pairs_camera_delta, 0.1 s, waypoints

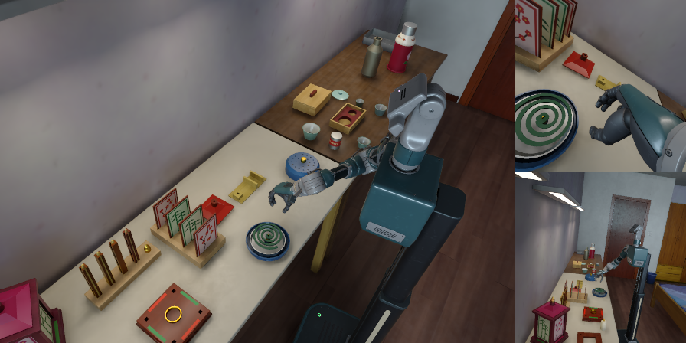R 87 139 1497, -14 74 66, -75 -51 41, 39, tips 15 20 124, 24 74 125, 6 74 125, -10 40 66, -22 39 60. Base. Camera 1270, 4 -71 -71

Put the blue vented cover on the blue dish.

position x=+32 y=-52 z=+46 rotation rx=-2.4 ry=+5.7 rz=+11.4 grip=-1 thumb thumb_x=+0 thumb_y=+0 thumb_z=+0 index index_x=+0 index_y=+0 index_z=+0 middle middle_x=+0 middle_y=-1 middle_z=+0 ring ring_x=+0 ring_y=+0 ring_z=+0 little little_x=+0 little_y=+0 little_z=+1 | base forward=+0 left=+0 turn_left=+0.0
